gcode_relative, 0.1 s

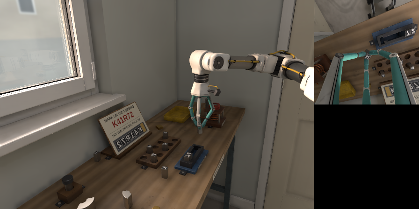R 485 -330 101, 0 -1 -100, 77 64 -1, 15, tips 0 -10 198, 14 7 199, -14 7 199. Base. Camera 211 502 499, 48 -81 -32, -87 -50 -4

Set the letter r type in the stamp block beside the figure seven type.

G91 G1 X-2.1 Y22.9 Z-0.2 A-0.1 B0.1 C8.6 S0.0
M100 (index) -0.5 1.1 -0.2
